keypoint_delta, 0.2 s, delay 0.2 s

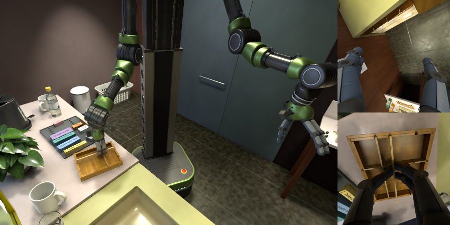R -294 663 648, 6 99 -14, 54 -15 -83, 0, tips 0 -7 144, 12 7 146, -12 7 146. L 470 406 468, 17 88 -45, -31 48 82, 126, tips 0 75 145, 12 -74 147, -12 -74 147. Base. Camera 711, 3 54 84, 100 -6 0

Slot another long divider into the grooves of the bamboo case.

R501506500502500502502501502t500521488i500478488m500478488 L500500500500500500500500500 B500500500
